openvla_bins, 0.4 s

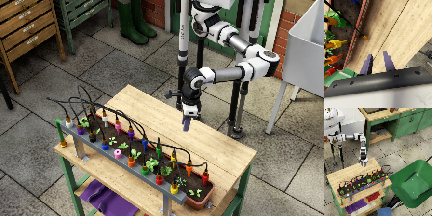R 92 67 1627, -11 78 61, -8 -62 78, 30. Base. Camera 2199, -1 -70 -72

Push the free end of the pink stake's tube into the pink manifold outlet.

119 148 134 147 167 146 70 128 128 128
